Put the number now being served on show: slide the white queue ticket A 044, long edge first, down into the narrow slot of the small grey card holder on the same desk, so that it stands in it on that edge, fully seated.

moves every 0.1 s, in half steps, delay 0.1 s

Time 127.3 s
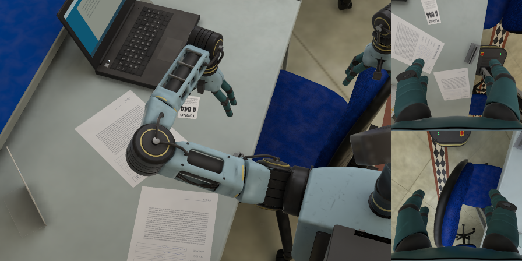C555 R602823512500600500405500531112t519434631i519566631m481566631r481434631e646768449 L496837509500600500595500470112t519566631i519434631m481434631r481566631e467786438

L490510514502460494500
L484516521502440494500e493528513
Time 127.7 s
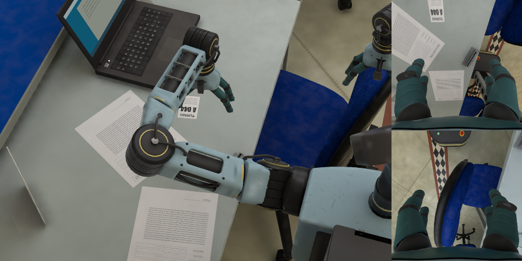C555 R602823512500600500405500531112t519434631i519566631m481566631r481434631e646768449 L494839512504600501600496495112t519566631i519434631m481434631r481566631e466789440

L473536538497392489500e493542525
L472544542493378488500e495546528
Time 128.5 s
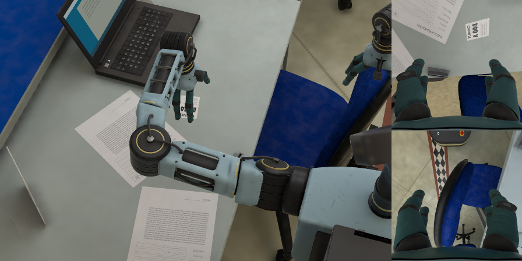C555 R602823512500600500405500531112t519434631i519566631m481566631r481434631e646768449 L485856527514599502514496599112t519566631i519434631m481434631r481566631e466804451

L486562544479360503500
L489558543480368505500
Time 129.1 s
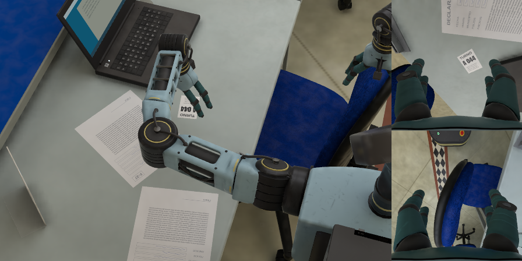C555 R602824512500600500405500531112t519434631i519566631m481566631r481434631e646768449 L482870538511599500417509556112t519566631i519434631m481434631r481566631e470812462

L496520522494430509500e517506529
L498514516496448507500
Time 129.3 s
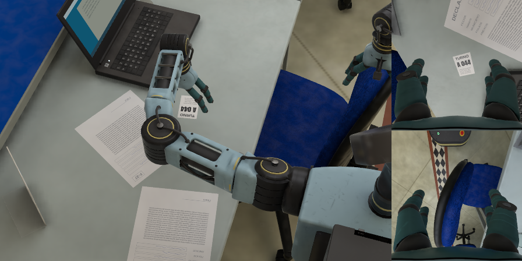C555 R602824512500600500405500531112t519434631i519566631m481566631r481434631e646768449 L481872540508600499406508534112t519566631i519434631m481434631r481566631e472812464

L497508510498464506500
L499504504
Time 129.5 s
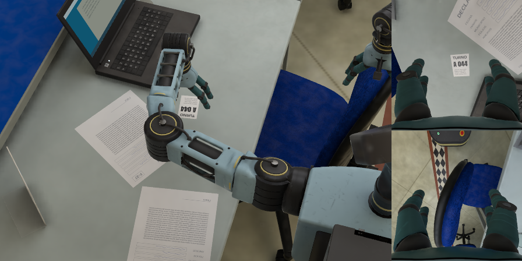C555 R602824512500600500405500531112t519434631i519566631m481566631r481434631e646768449 L481874542507600499402507519112t519566631i519434631m481434631r481566631e473813466

hold
hold
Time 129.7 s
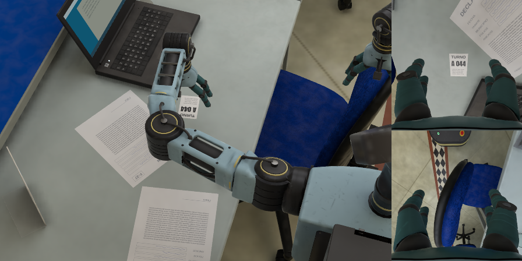C555 R602824512500600500405500531112t519434631i519566631m481566631r481434631e646768449 L481874542506600499401506514112t519566631i519434631m481434631r481566631e473813466

hold
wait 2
L501498496
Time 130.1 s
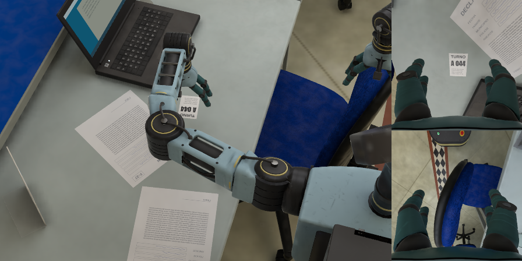C555 R602824512500600500405500531112t519434631i519566631m481566631r481434631e646768449 L481874542506600499401506514112t519566631i519434631m481434631r481566631e473813466

L502496494
hold
hold
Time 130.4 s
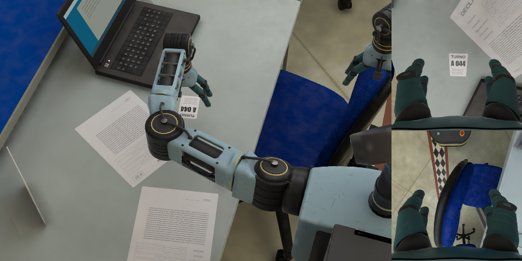C555 R602824512500600500405500531112t519434631i519566631m481566631r481434631e646768449 L481874542505600499401506514112t519566631i519434631m481434631r481566631e473813466

hold
L499502502t500498500i500503500m500502500r500498500
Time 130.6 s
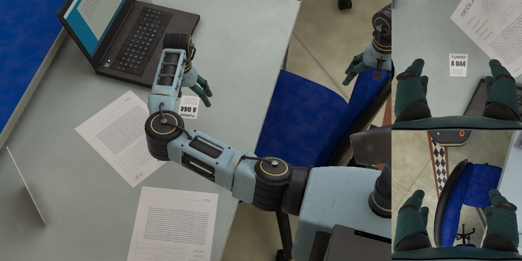C555 R602824512500600500405500531112t519434631i519566631m481566631r481434631e646768449 L481874542506600499401506514112t519566631i519434631m481434631r481566631e472813466

L496508507t500488500i500512500m500512500r500488500
L494516515t500488500i500512500m500512500r500488500
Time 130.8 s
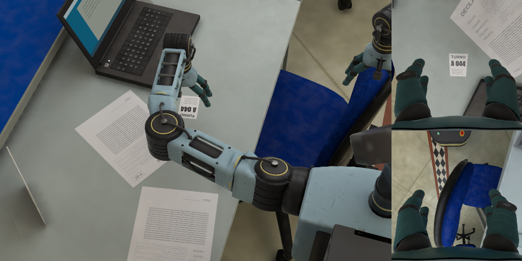C555 R602823512500600500405500531112t519434631i519566631m481566631r481434631e646768449 L481875542506600499401506514108t519562631i519438631m481437631r481563631e473813466

L491524518t500489500i500511500m500511500r500489500
L491530520t500489500i500511500m500511500r500489500
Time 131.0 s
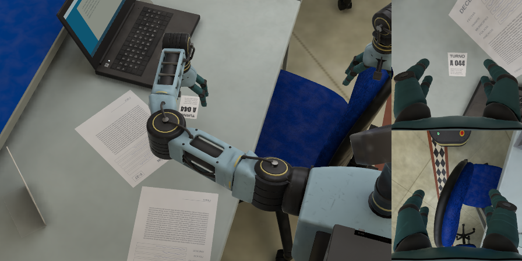C555 R602824512500600500405500531112t519434631i519566631m481566631r481434631e646768449 L480877544506600499401506514092t519554631i519446631m481445631r481554631e474814468

L491532518500500500500t500489497i500511498m500511499r500489499
L492534516t500489492i500511494m500511495r500489495
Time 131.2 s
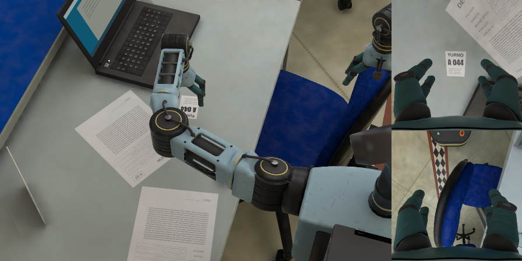C555 R602824512500600500405500531112t519434631i519566631m481566631r481434631e646768449 L479879546506600499401506514078t519546631i519452631m481452631r481548631e476815470

L494536515t500485485i500512487m500512488r500488488
L495538511t500485484i500516483m500516483r500484483
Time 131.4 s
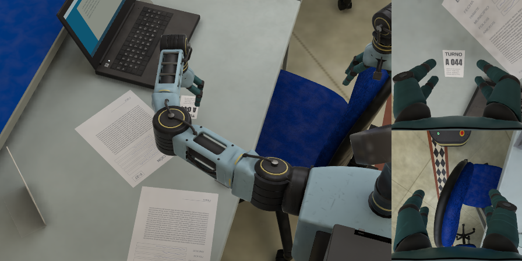C555 R602824512500600500405500531112t519434631i519566631m481566631r481434631e646768449 L478883548506600498401506514063t519538624i519459626m481459627r481541627e477816472

L496538509t500488487i500514485m500514484r500486484
L496538507502498499500t500492491i500510489m500510488r500490488
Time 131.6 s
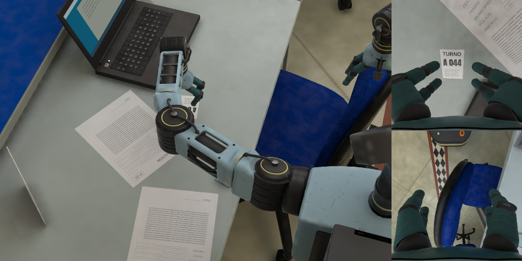C555 R602824512500600500405500531112t519434631i519566631m481566631r481434631e646768449 L478886549506600498401506514043t519528614i519469616m481469616r481531616e479818473

L498538506t500498497i500508494m500508493r500492493
L499536504t500498498i500502497m500502497r500498497
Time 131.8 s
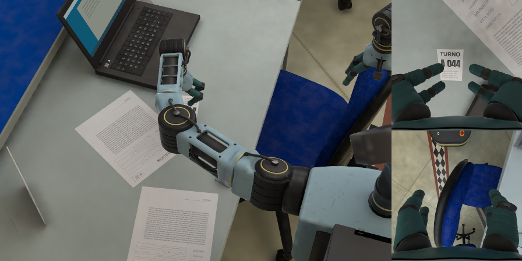C555 R602824512500600500405500531112t519434631i519566631m481566631r481434631e646768449 L477889549507600499401507514035t519525610i519474611m481474611r481526611e480819475

L499530502t500498499i500502498m500503498r500497498
L500524500t500498499i500501499
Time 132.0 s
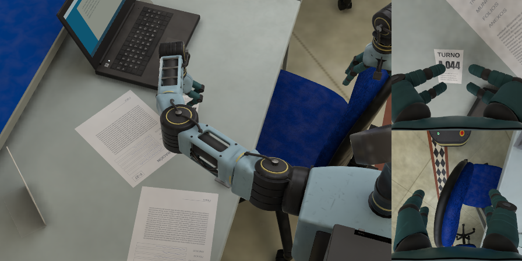C555 R602823512500600500405500531112t519434631i519566631m481566631r481434631e646768449 L477892550507600499401507513033t519524609i519475610m481475610r481525610e481820475

L498516499t500495497i500508496m500508496r500492496
L501510498t500498499i500503499m500502499r500498499
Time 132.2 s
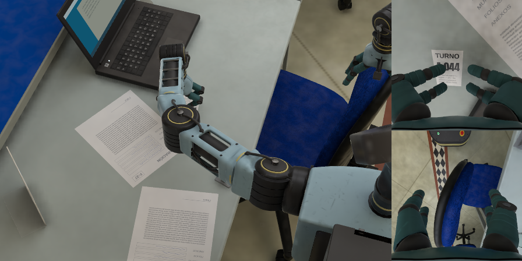C555 R602824512500600500405500531112t519434631i519566631m481566631r481434631e646768449 L477894550507600499401507513029t519523608i519477609m481477609r481523609e482821476

Lt500500501i500500501m500499500r500501500
Li500497501m500497501r500503501
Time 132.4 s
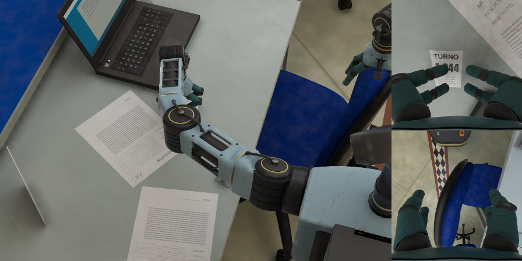C555 R602824512500600500405500531112t519434631i519566631m481566631r481434631e646768449 L477895550507600499401507513026t519522608i519479608m481479608r481521608e482821476

Li500498501m500498501r500502501
hold
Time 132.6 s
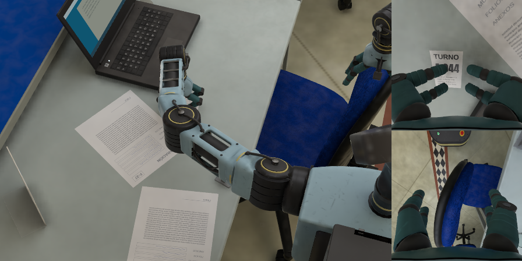C555 R602824512500600500405500531112t519434631i519566631m481566631r481434631e646768449 L477895550507600499401507513029t519523609i519477609m481477609r481523609e482821476

hold
L501498498
L502502501
L504508501
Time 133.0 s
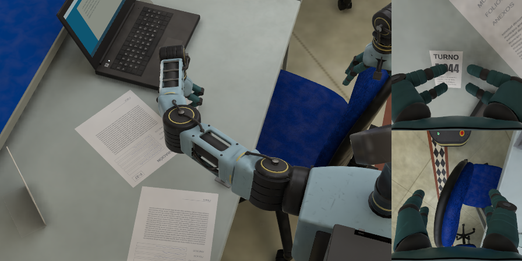C555 R602823512500600500405500531112t519434631i519566631m481566631r481434631e646768449 L477895550507600499401507513029t519523609i519477609m481477609r481523609e482821476

L503510503
L503510503500502500500
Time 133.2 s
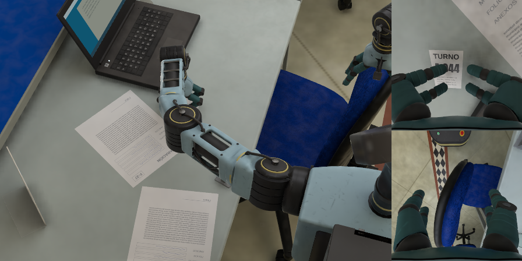C555 R602824512500600500405500531112t519434631i519566631m481566631r481434631e646768449 L477896551507600499401507513029t519523609i519477609m481477609r481523609e483822477

L504510501
L502510499
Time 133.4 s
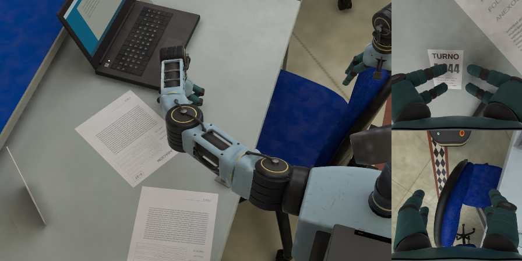C555 R602824512500600500405500531112t519434631i519566631m481566631r481434631e646768449 L478897551507600499401507514029t519523609i519477609m481477609r481523609e484823478

L503508497
L501508496
